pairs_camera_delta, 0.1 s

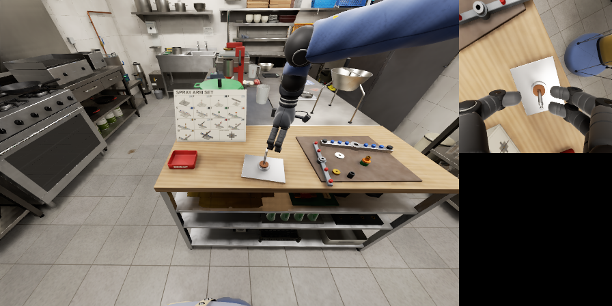R 208 -36 656, 1 76 64, -52 55 -65, 46, tips 0 -35 159, 15 33 160, -15 33 160. Base. Camera 1410, 0 -76 -65

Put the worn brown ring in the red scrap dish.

position x=-33 y=-2 z=+5 rotation rx=+0.4 ry=+0.8 rz=+1.4 grip=+1 thumb thumb_x=+0 thumb_y=-1 thumb_z=+0 index index_x=+0 index_y=+0 index_z=+0 middle middle_x=+0 middle_y=+0 middle_z=+0 | base forward=+0 left=+0 turn_left=+0.0
